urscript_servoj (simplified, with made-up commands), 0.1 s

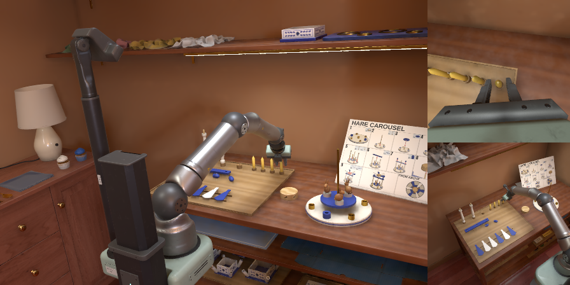R joints 11 60 11 60 9 28 -30, 838 -40 847, 55 15 -82, 26 -97 0, 32. Torso joints 469. Camera -850 -786 1594, 79 53 -32, 52 -85 -10
servoj([0.1984, 1.0525, 0.1871, 1.0474, 0.1495, 0.4912, -0.5250])
rq_move(181)
set_torso([0.469])

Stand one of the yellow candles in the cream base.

servoj([0.1959, 1.0640, 0.1862, 1.0367, 0.1486, 0.4877, -0.5246])
